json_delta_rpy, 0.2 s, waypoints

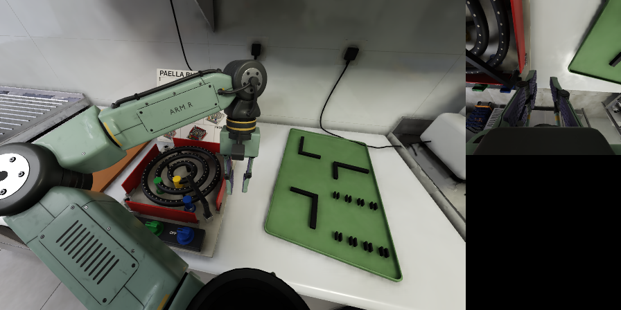R 505 58 133, -28 -2 -96, 9 -100 0, 25. Base. Head 11 43. Camera 237 17 488, 72 14 -68, 20 -98 0

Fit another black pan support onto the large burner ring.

{"arm": {"position": {"x": 18.7, "y": -47.4, "z": -0.4}, "rotation": {"roll": -0.7, "pitch": 4.6, "yaw": -21.4}}, "base": {"forward": -0.1, "left": -0.2, "turn_left": 0.0}, "head": {"pan": -0.2, "tilt": 0.0}}
